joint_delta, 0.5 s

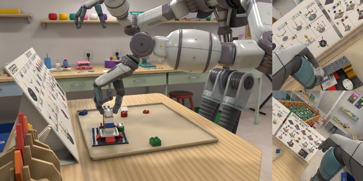R joints 66 57 -34 119 55 -94 43, 649 -301 427, 0 0 -100, 100 0 0, 119, tips 21 -14 152, 30 130 154, 6 130 155. L joints 51 45 -42 91 46 -60 18, 773 297 123, 1 -1 -100, -97 23 -1, 12, tips 22 -35 153, 24 -81 154, 9 -56 78. Torso joints 544. Camera 1064 1140 390, -42 -88 -22, -90 43 -1

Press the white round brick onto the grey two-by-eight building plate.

R504497499498499498499500t500500500i500500500m500500500 L498496498492497507497488t502477493i503522492m500500500 T499
